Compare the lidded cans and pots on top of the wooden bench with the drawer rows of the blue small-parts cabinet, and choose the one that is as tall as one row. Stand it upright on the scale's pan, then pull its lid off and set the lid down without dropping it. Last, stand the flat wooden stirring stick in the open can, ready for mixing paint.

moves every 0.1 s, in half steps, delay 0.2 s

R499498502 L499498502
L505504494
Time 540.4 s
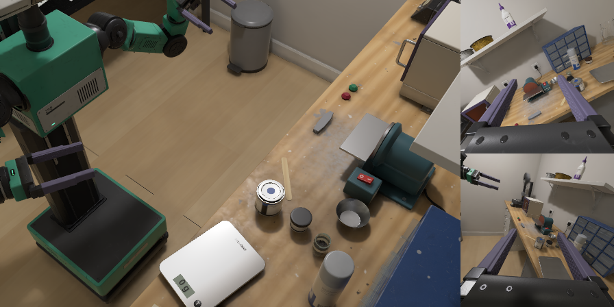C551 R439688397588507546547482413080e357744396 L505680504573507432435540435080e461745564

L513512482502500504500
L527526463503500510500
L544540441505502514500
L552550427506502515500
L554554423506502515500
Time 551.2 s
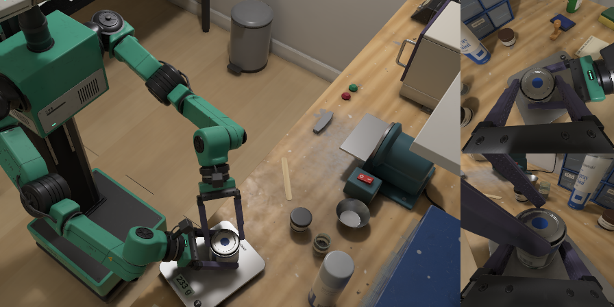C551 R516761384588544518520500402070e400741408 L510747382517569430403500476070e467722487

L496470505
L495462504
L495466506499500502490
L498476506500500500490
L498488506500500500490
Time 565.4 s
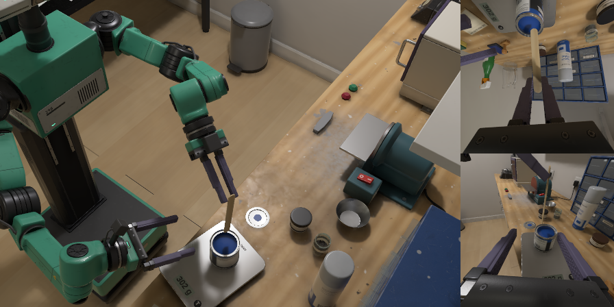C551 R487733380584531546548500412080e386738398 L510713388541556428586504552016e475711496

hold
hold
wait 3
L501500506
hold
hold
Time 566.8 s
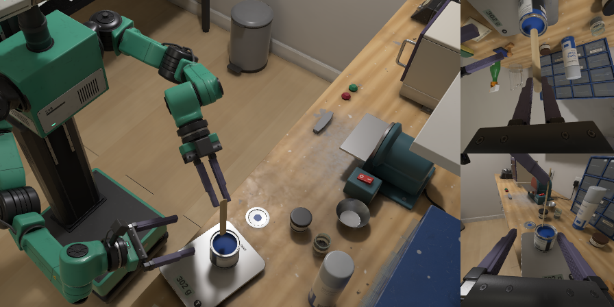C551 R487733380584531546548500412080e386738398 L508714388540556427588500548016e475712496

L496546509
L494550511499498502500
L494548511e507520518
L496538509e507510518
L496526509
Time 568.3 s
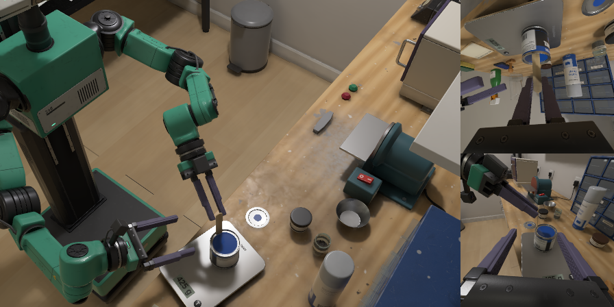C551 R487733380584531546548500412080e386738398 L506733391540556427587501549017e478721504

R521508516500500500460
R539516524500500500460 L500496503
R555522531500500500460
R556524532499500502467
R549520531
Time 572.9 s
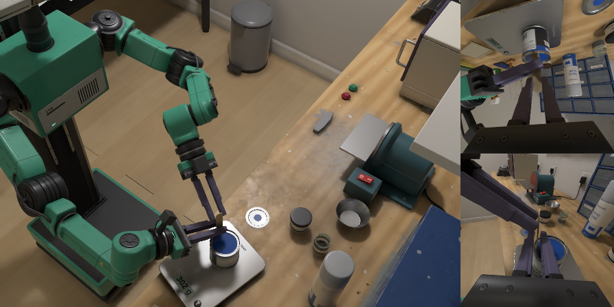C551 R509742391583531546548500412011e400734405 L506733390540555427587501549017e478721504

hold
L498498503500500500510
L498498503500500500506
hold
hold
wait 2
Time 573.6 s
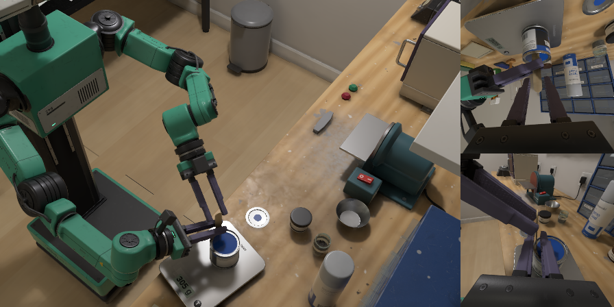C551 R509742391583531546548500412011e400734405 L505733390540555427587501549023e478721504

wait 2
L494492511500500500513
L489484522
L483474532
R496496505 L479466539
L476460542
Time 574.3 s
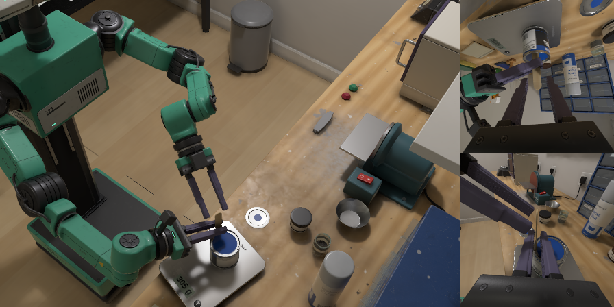C551 R509742391583531546548500412011e400734405 L504730394540555427587501549036e479721507

R496498502 L475452544
L475444544
L476442542
L482452534e504488511
L488470523
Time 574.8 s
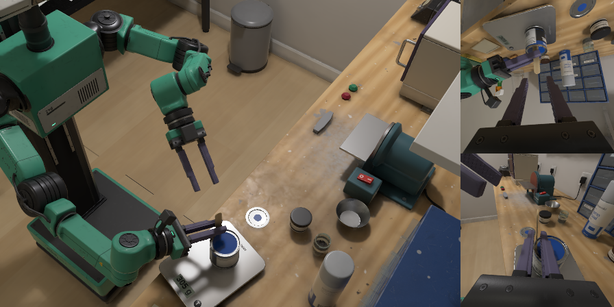C551 R509742391583531546548500413011e400734405 L498718405540555427587501549036e482716513

L493486510
L498494503
hold
hold
R487494498500500500525
R474490491
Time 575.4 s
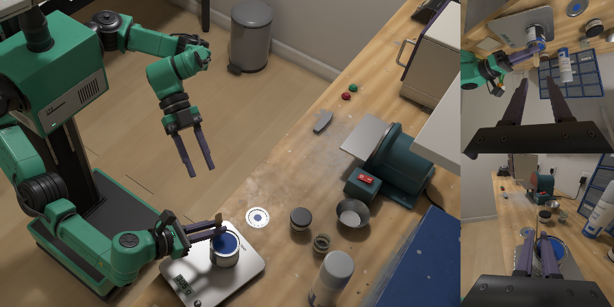C551 R509742391583531546548500412011e400734405 L496714408540555427587501549036e482715514

R460484483
R451478476
R443468473
R437456471
R435452469
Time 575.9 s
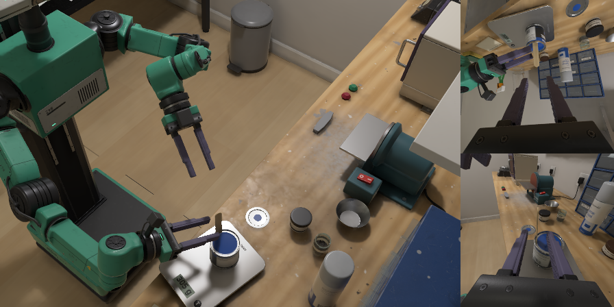C551 R500739386583531546548500412036e393737401 L496714408540555427587501549036e482715514

R437452471
R452462477
R470474487
R486486495
R496494502
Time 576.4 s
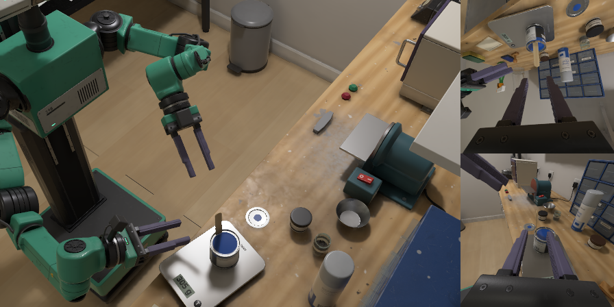C551 R485728378583531546548500412036e385735396 L496714408540555427587501549036e482716514

hold
hold
hold
hold
hold
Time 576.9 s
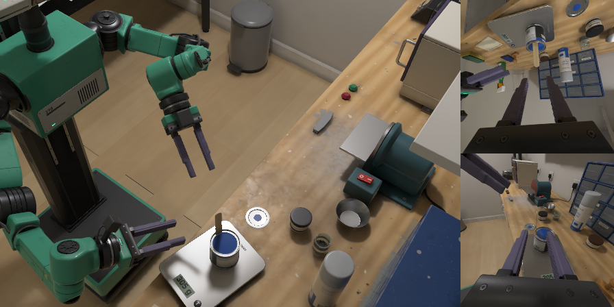C551 R485727378583531546548500412036e385735396 L496714408540555427587501549036e482715514

hold
hold
L498498503
hold
hold
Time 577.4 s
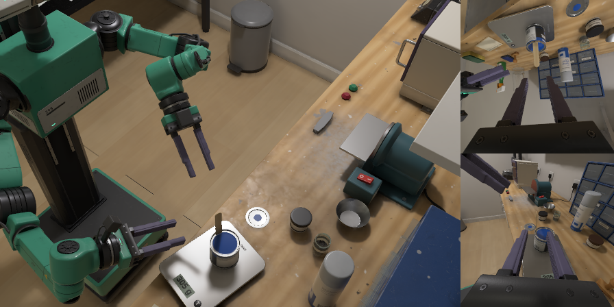C551 R485727378583531546548500412036e385735396 L496714408540555427587501549036e482715514

done
